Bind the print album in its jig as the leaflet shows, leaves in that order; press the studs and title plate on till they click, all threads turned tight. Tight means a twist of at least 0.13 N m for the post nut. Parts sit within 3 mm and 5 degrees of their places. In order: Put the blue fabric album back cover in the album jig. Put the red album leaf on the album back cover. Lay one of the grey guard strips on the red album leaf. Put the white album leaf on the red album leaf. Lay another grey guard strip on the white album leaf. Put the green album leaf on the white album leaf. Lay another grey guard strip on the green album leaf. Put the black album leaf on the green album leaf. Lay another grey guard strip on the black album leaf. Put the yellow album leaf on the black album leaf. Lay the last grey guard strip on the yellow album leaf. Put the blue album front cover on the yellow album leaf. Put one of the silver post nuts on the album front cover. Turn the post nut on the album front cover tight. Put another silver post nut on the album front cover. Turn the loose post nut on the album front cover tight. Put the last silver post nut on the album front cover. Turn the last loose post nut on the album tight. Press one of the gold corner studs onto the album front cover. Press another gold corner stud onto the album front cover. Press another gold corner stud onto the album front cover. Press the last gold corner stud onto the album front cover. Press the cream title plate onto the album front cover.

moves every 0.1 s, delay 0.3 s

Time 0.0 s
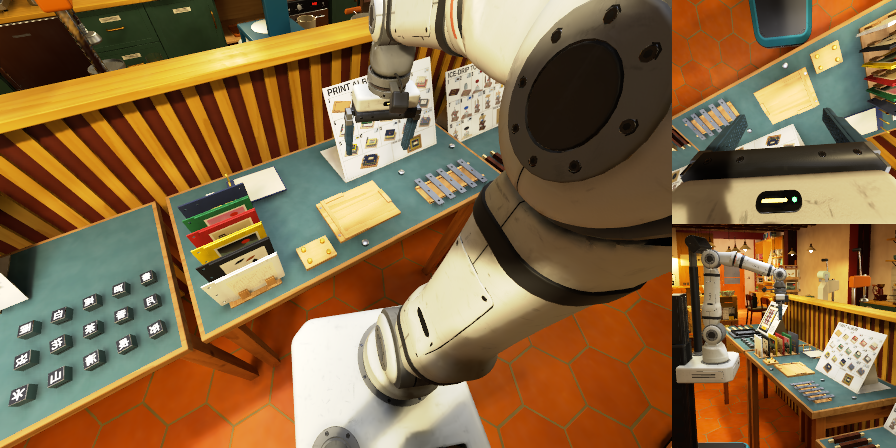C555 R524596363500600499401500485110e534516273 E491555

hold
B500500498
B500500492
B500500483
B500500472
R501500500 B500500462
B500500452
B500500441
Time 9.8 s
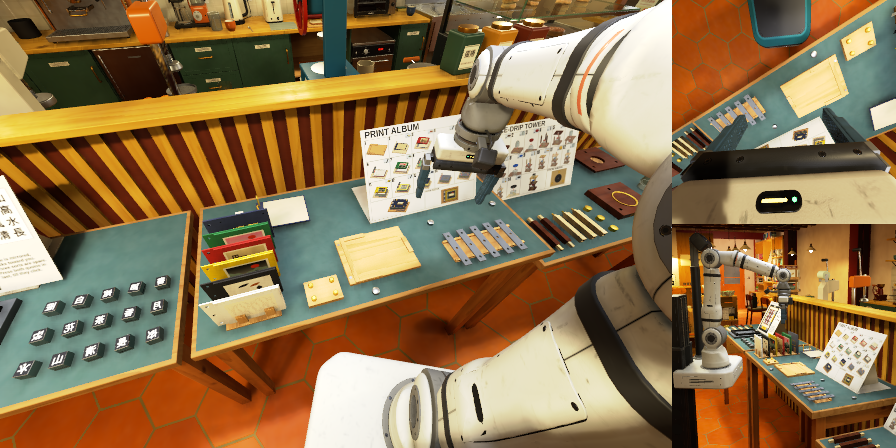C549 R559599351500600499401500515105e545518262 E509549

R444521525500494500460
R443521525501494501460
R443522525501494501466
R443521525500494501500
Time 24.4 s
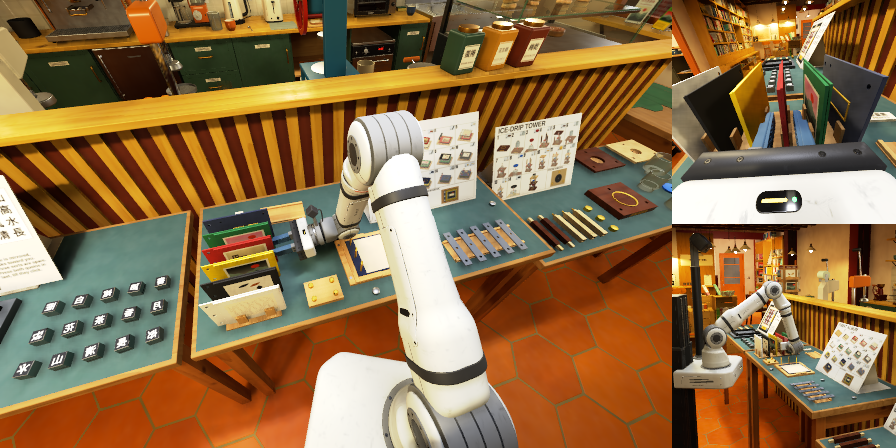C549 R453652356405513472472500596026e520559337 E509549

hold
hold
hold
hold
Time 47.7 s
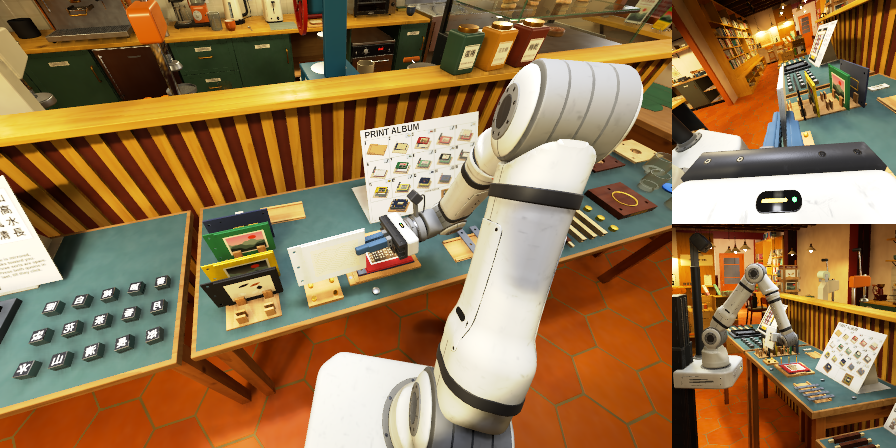C549 R515628340406513469474527593006e558536316 E509549

R534518533462502487500
R533518533462501487500
R532518533463501487500
R530518531466501487500
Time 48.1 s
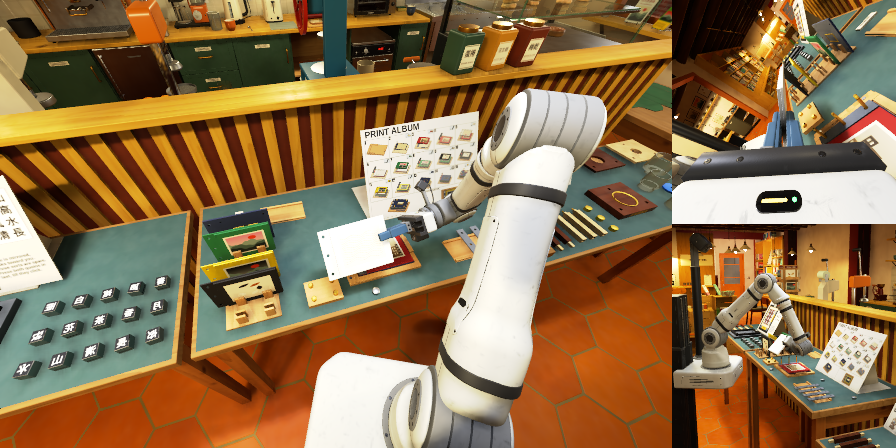C549 R530635355407511464485576563006e568548327 E509549

R523517523472501489500
R515516515480501492500
R508517509489501496500
R504517505
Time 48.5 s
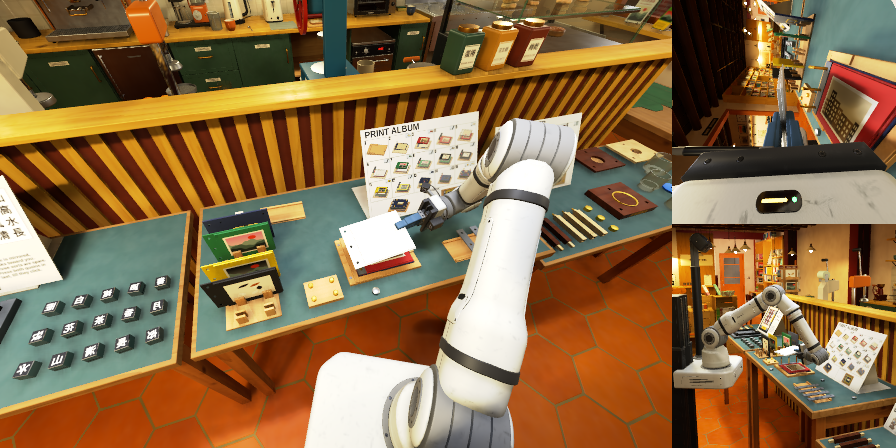C549 R544643368409510460504599516006e575563337 E509549

R501511502
hold
R500500500
hold
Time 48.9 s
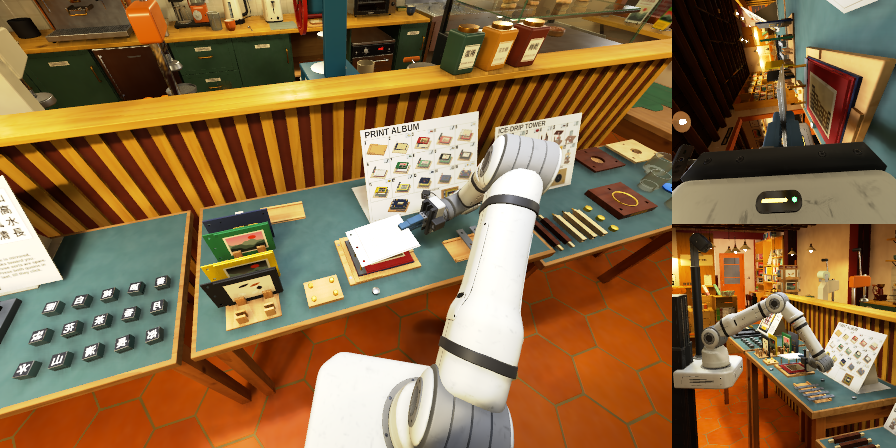C549 R548650372409509459509600502006e578571341 E509549

hold
R500500500500501500500
R500501500500502500500
R500502501501502501500
R500502501501502501500
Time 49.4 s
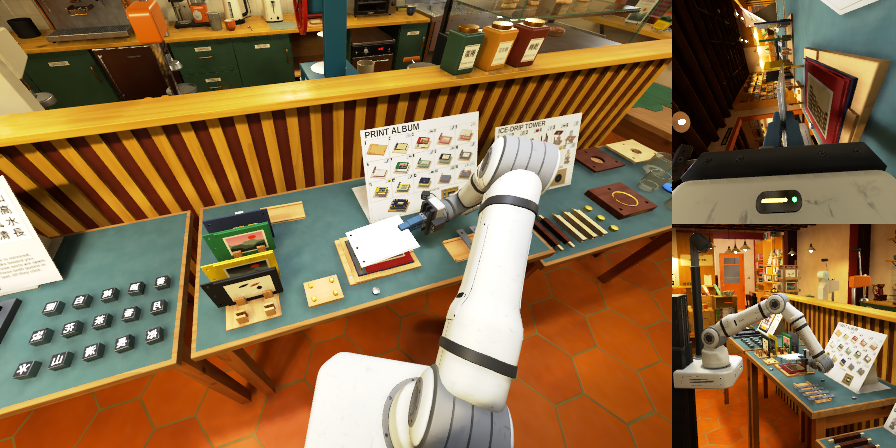C549 R548650372409509459509600502006e579572342 E509549

R500503500
R500505499500501499500
R500506500
R500505500
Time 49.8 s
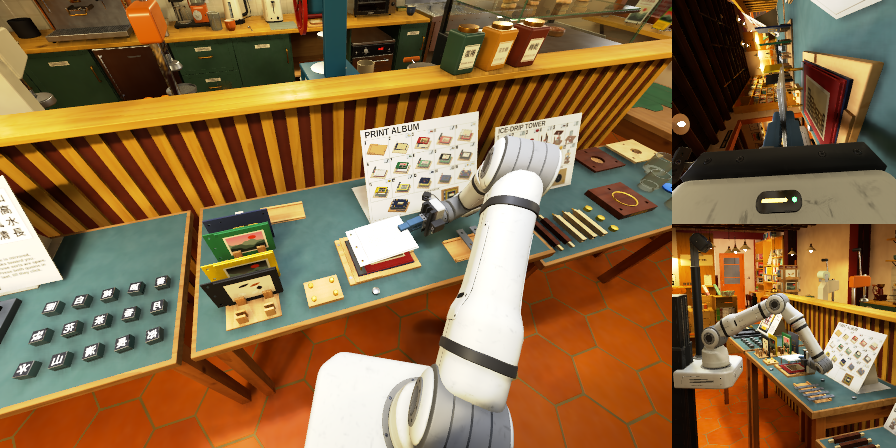C549 R548651372408509462509600503006e579572341 E509549

R499503500500499499500
hold
hold
hold
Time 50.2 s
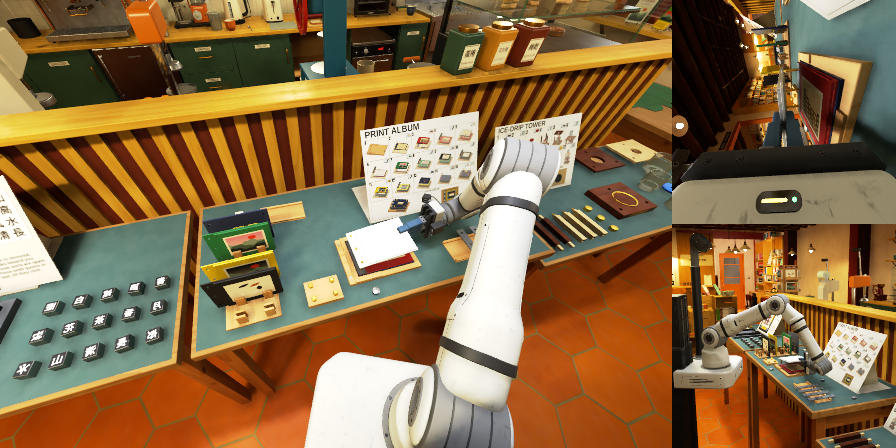C549 R548653372408510463510599502006e580573342 E509549

R500502499501500499500
R500504499501500498500
R500508500501500496500
R499511500502500495500
R499511500502500494500
R499505499501500497500
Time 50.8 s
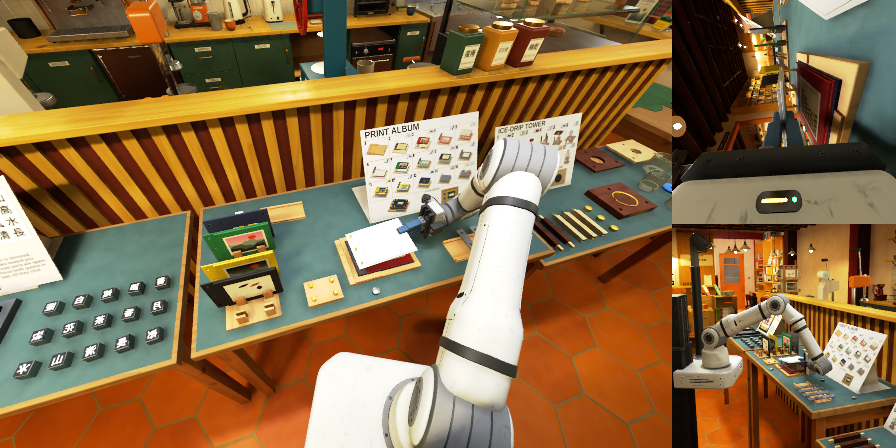C549 R547654372408511463511599503006e579574342 E509549

hold
R500501500500500500518
hold
hold
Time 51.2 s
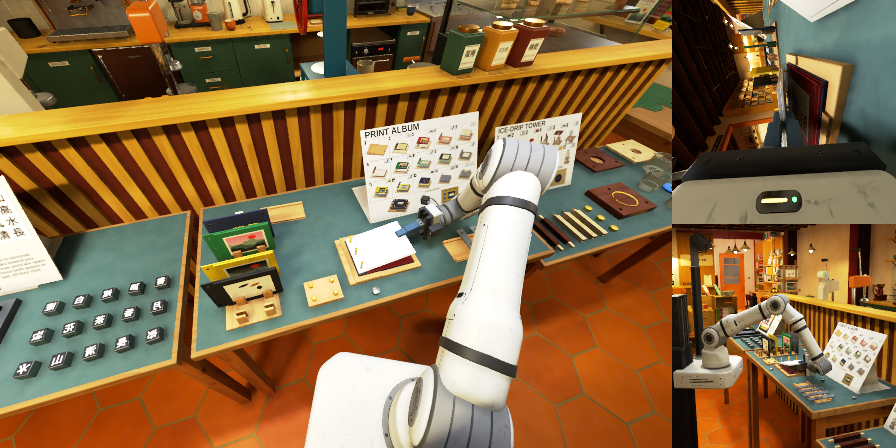C549 R547658372409517463517598505006e579573342 E509549

R500499499
hold
hold
R500500500500500499500
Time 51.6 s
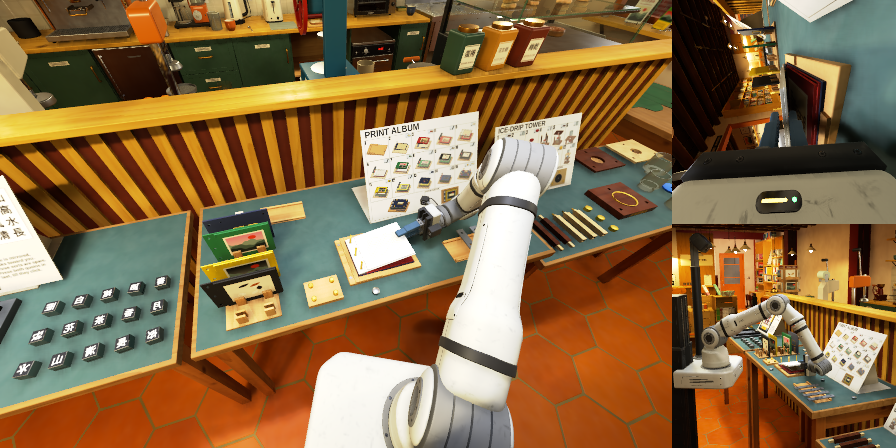C549 R547658372409517463517598505018e579574342 E509549

R502501501501500497500
R504502501502500494500
R506503502503500490500
R507503502504500487500
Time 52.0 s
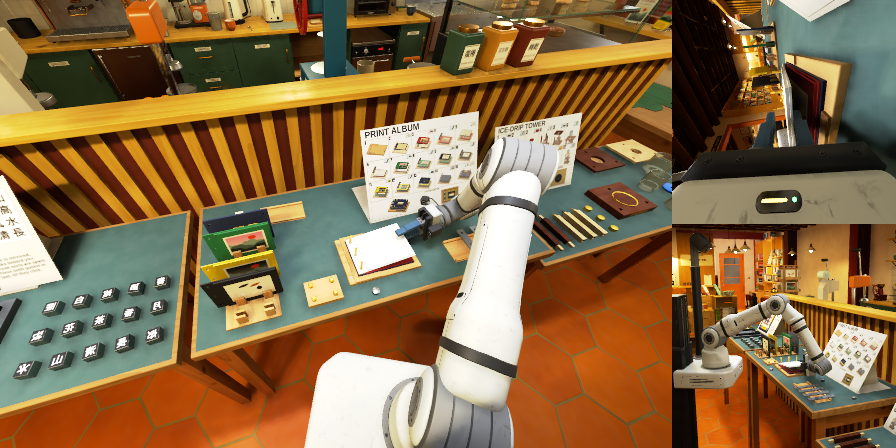C549 R547658372409518463518598505024e579573342 E509549

R508503502504500486500
R509503502504500485500
R508503502504500486500
R507503502504500488500
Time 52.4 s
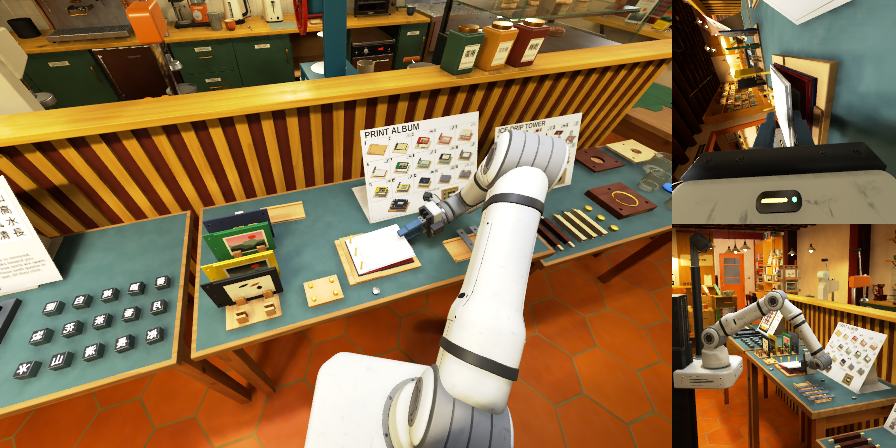C549 R549660373412532464531595509024e578569340 E509549

R507503503503499492500
R506502503501500495500
R504500501
R501499500
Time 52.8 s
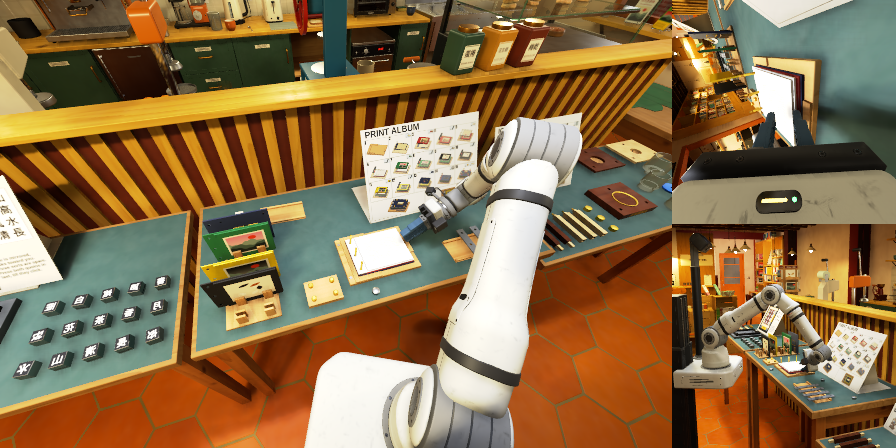C549 R553661374421552467550585515024e576562336 E509549

hold
hold
R506492502
R513483504501500499512
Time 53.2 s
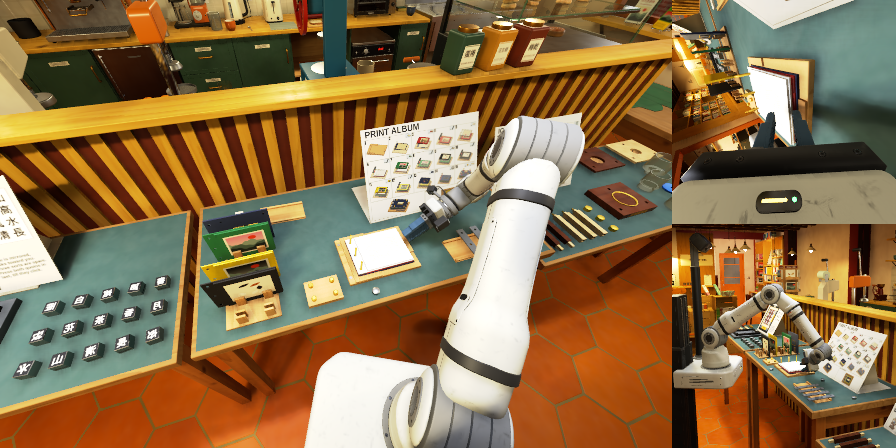C549 R555661374423555467553584515024e576561336 E509549

R520478503503500494500
R527479499505500487500
R543488497509501477500
R560499496512501467500
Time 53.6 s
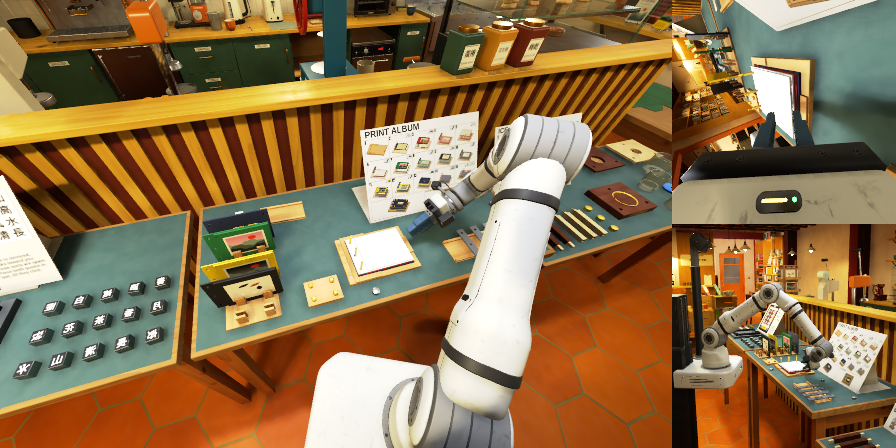C549 R558657375424556468554583516024e576560334 E509549

R569503496514502463500
R570502496515502462500
R564503496514501464500
R553505498512501469500
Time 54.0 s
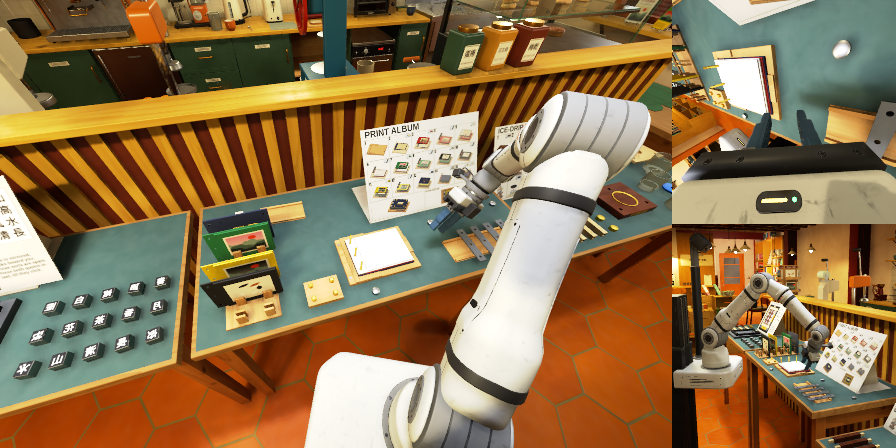C549 R579653374451585479581553525036e576547323 E509549

R534512499508501481500
R517517499503500492500
R507513499
R501505500
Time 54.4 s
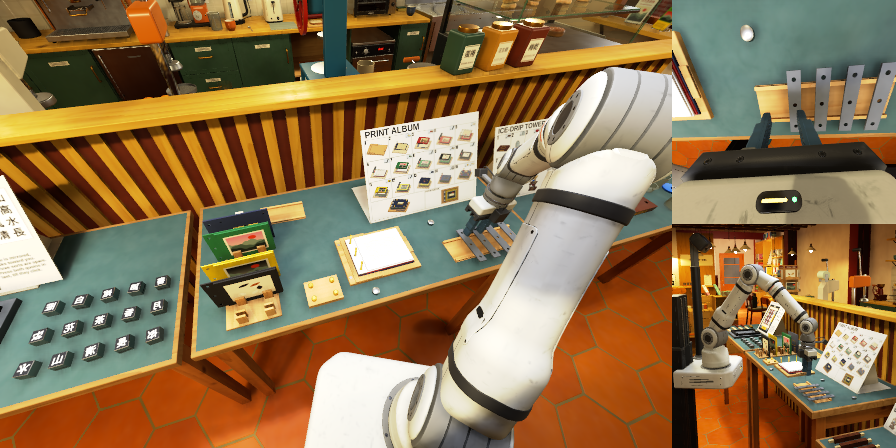C549 R605655373496600498596504528036e573538312 E509549

hold
hold
R500511500
R500521500
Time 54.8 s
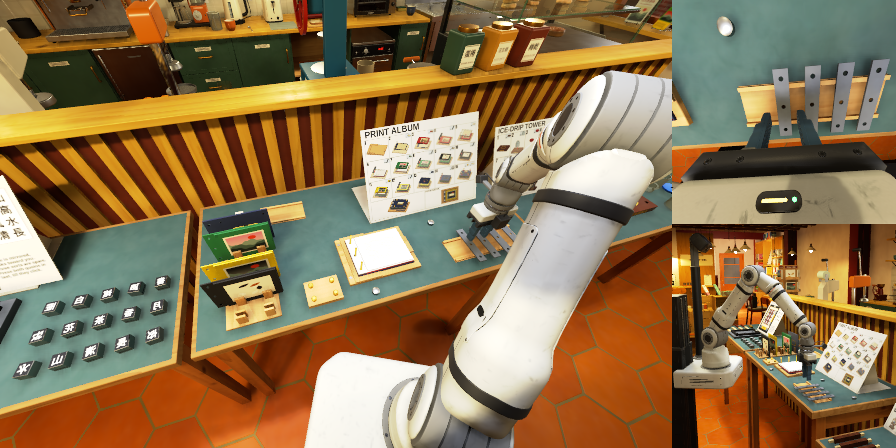C549 R607660373500600499596501529036e574539313 E509549

R500523501
R500519500
R499511499
R500504500
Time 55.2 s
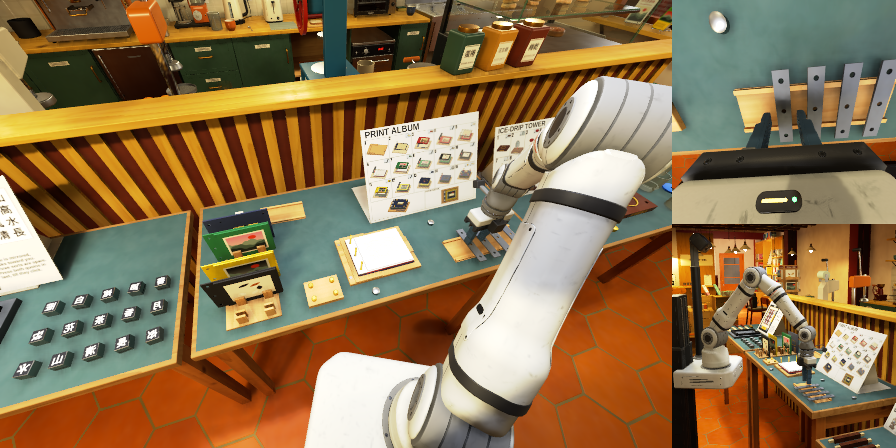C549 R607666373500600499596501529036e575541315 E509549

hold
R500499500500500500464
hold
hold
R500500500
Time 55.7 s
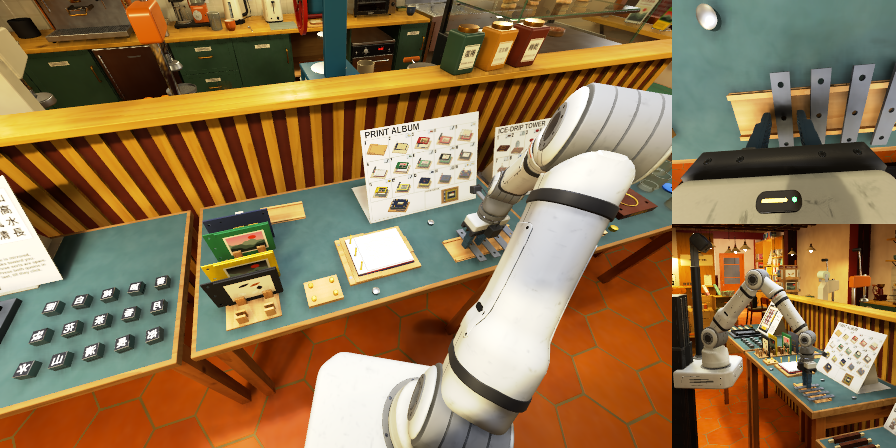C549 R607670373500600499596501529036e577543318 E509549

hold
hold
hold
hold
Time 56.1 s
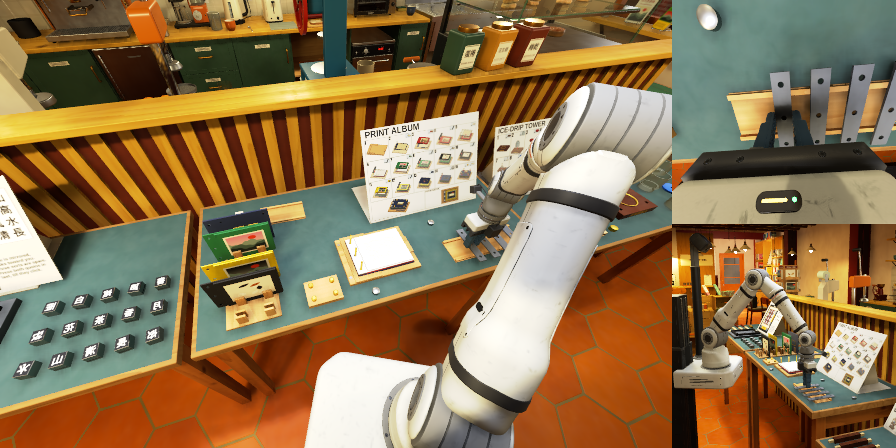C549 R607670373500600499596501529023e577543318 E509549

R500491500
R499481500500499500500
R492474499501494500500
R484473497500487500500
R474479496500475500500
R467487495500466500500
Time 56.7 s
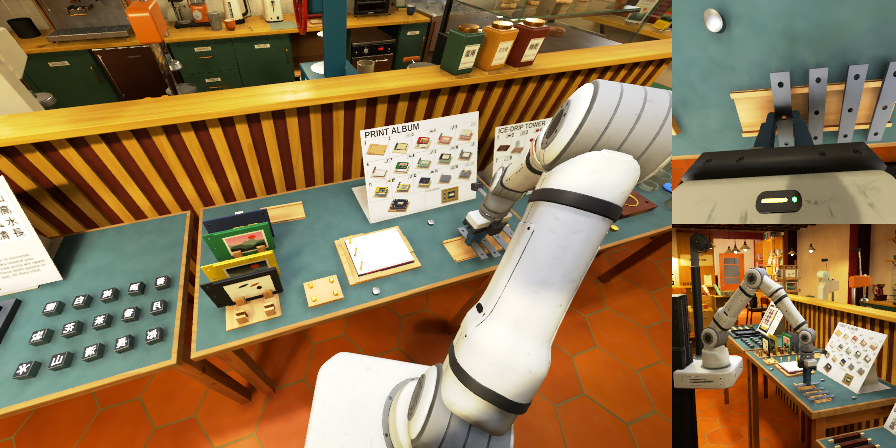C549 R607666373500600499596501529023e575541316 E509549

R462492495500462500500
R461493494499461501500
R461494494499461501500
R460494494500461501500
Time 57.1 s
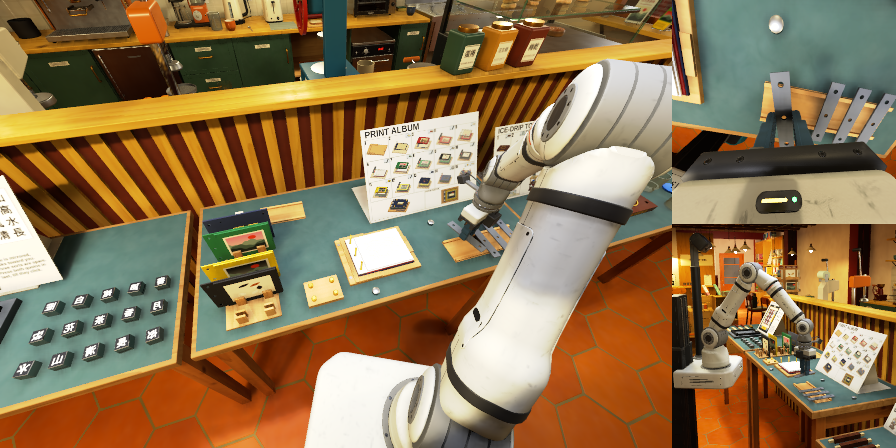C549 R597657371500600500580500560023e568535310 E509549

R460493494500461500500
R461493494500461500500
R461493495500461501500
R461494495500461501500
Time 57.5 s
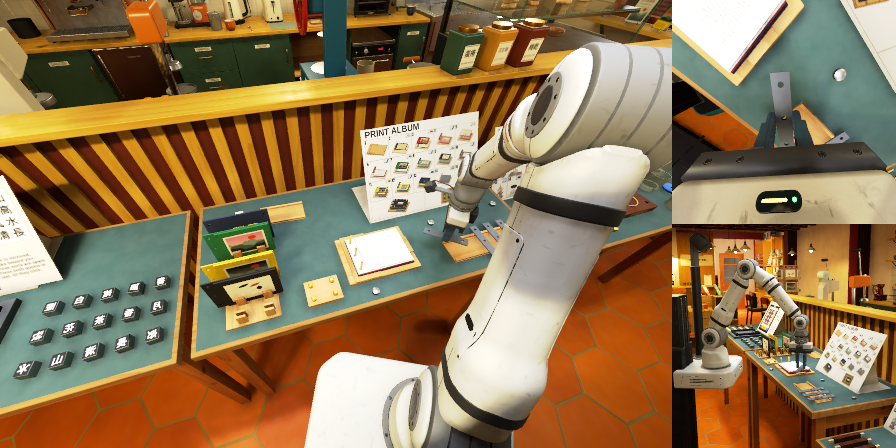C549 R579654369500600499532501595023e559530306 E509549

R460494494500461500500
R460493494500461500500
R461493494499461501500
R461493495500461501500
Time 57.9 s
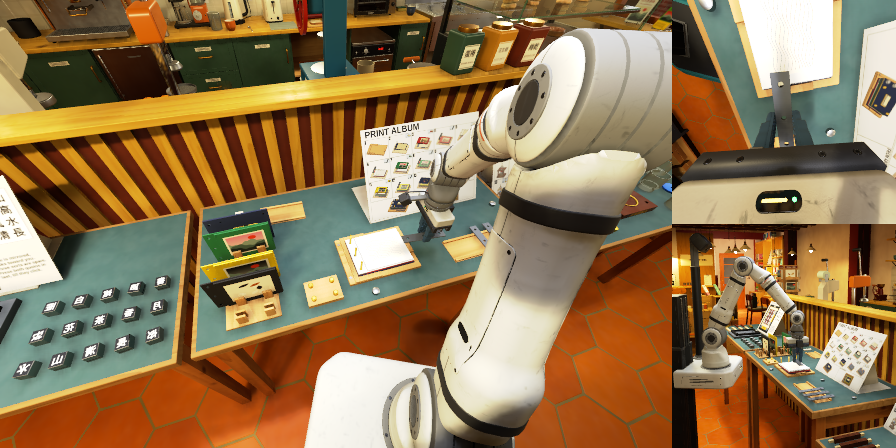C549 R562651366500600499473501596023e551527301 E509549

R461494495500461500500
R461494494500462500500
R463494495500462501500
R466495495500461501500
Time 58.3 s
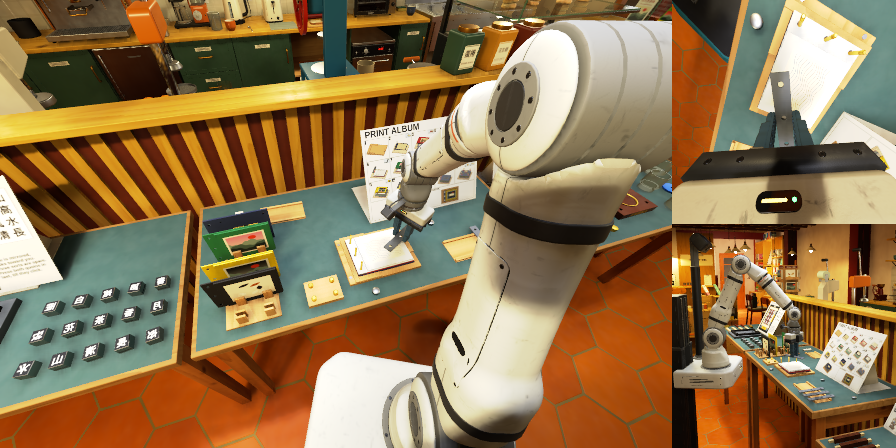C549 R547649364500600499428501570023e545525297 E509549

R470497495500461500500
R474500496500463500500
R475507497500475500500
R477515497500489500500
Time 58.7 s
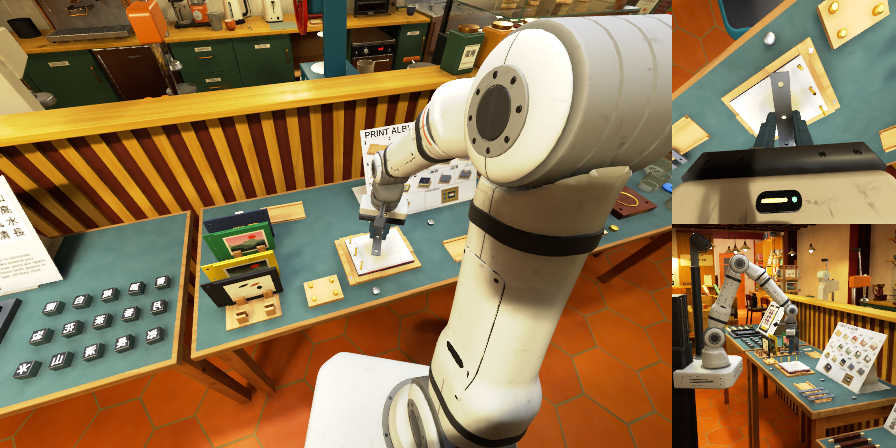C549 R529646362500600500401500510023e539524294 E509549

R486520498
R496519499
R500511500500500501500
R500503500
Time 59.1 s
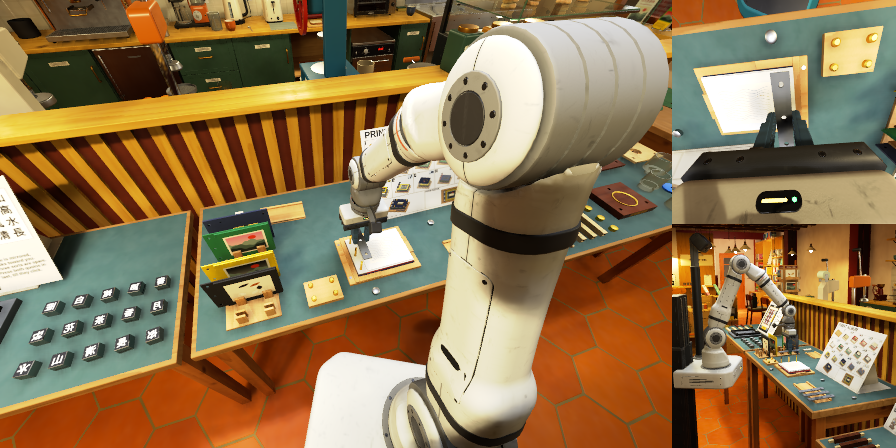C549 R518649360501600500404501473023e535525296 E509549

R500500500500500500500
hold
hold
R500501500
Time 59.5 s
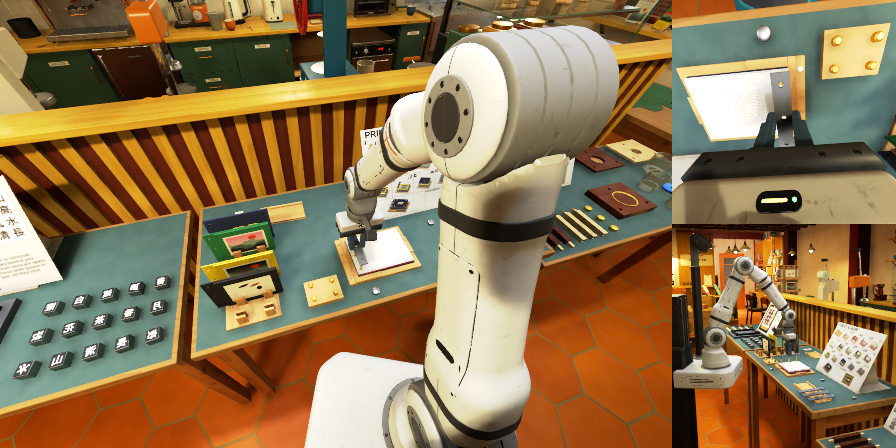C549 R517654360500600500404500472023e533527300 E509549

R500503501
R500505501
R500506501
R500505500
R500505499
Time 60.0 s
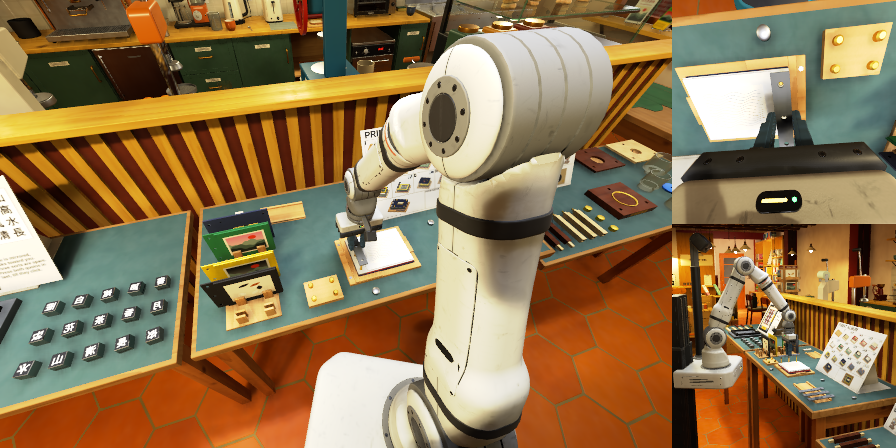C549 R517655360500600500404500472023e533527300 E509549

hold
R500501500
hold
hold
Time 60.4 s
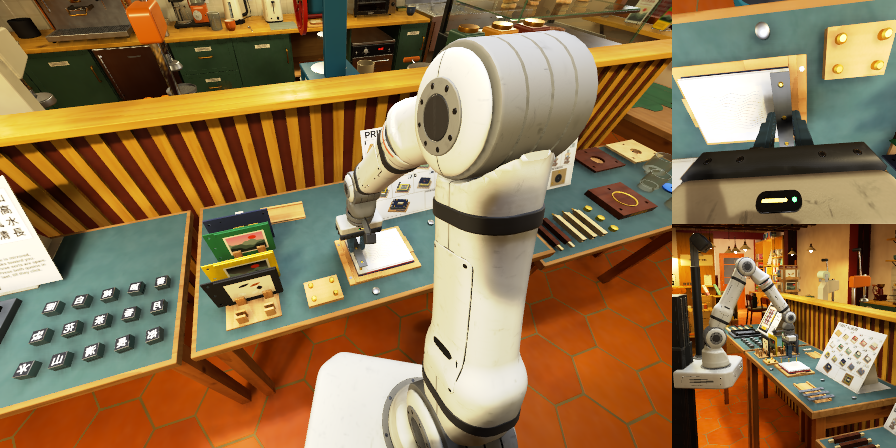C549 R517658360500600500404500472023e533528302 E509549

R500507500
R500513500
R500516500
R500514500
R500508499
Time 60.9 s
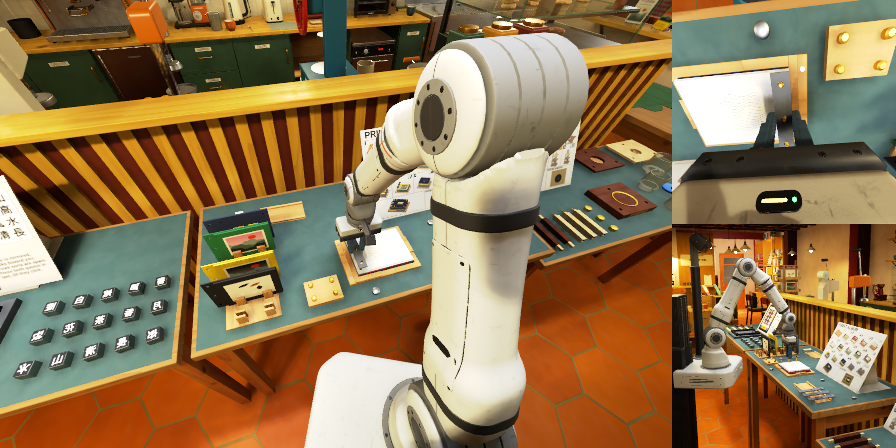C549 R517660360500600500404500472023e532529303 E509549

hold
R500500500
hold
R500500500500499500511
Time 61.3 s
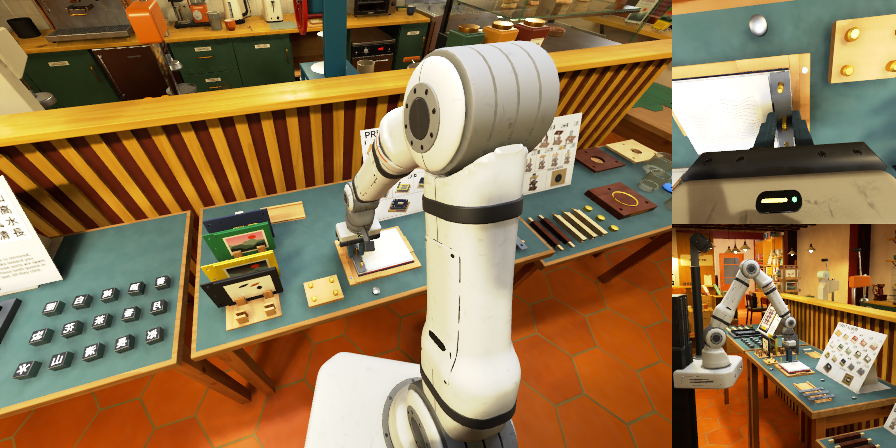C549 R517664360500600500404500472023e531531307 E509549

hold
hold
hold
R500498500
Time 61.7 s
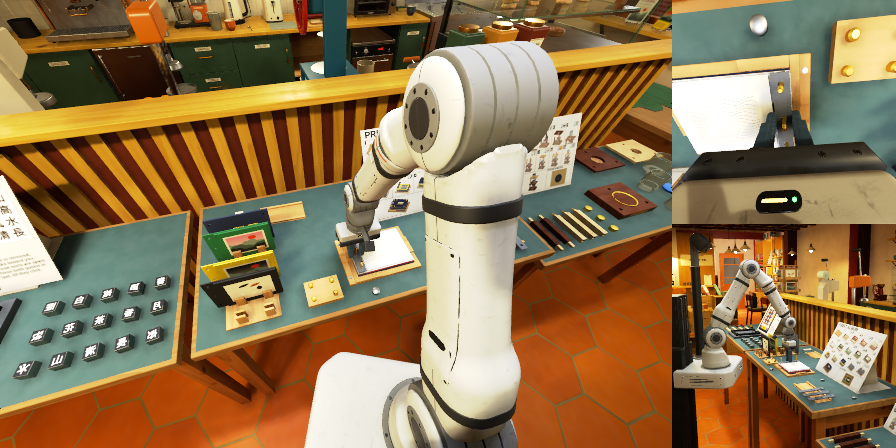C549 R517665360500600500404500471026e531531307 E509549

R500488500
R499476500500501500492
R497469501500502501500
R493470502499504504500
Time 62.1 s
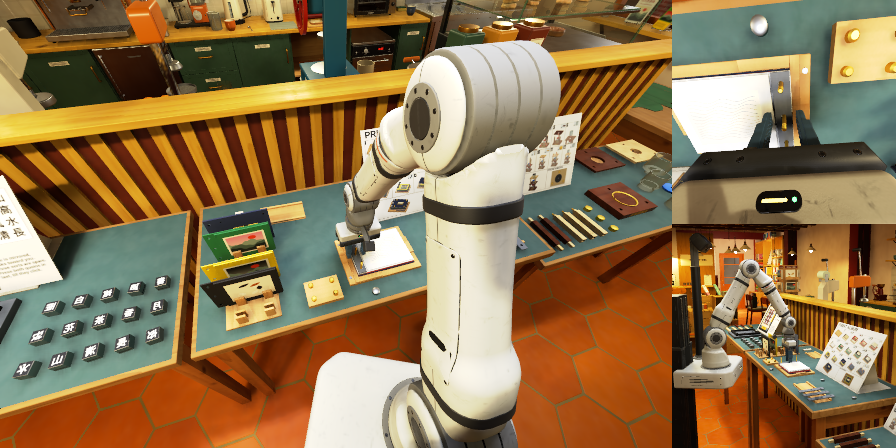C549 R517664360500600499404500471034e531531307 E509549

R484478503495513511500
R475486505491523519500
R469491507487527523500
R466492508484528524500
